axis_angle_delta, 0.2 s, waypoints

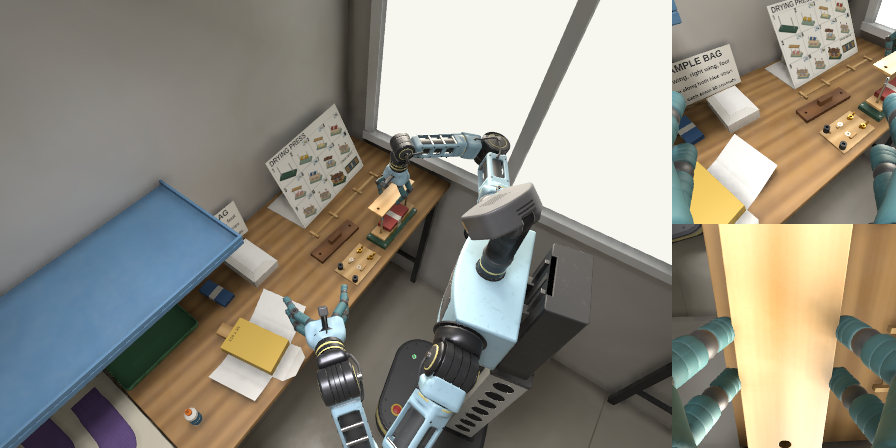R 394 -351 179, 5 -2 -100, 97 -23 5, 54, tips 19 -34 131, 19 36 131, -19 36 131, -19 -35 131. L 394 238 404, 58 -75 -32, -79 -61 -1, 112, tips 19 66 131, 19 -66 131, -19 -66 131, -19 66 131. Base. Camera 168 610 1231, 26 -56 -78, -91 -41 -1

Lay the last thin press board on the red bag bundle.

right position: -1.6 -0.7 -1.5; rotation: 0.14 0.99 -0.02 3.1; gripper: 3.9; thumb: 0.0 1.5 -0.3; index: 0.0 -2.4 -0.5; middle: 0.0 -2.4 -0.5; ring: 0.0 2.3 -0.5
left position: 0.0 0.0 0.0
base: 0.0 0.0 0.0
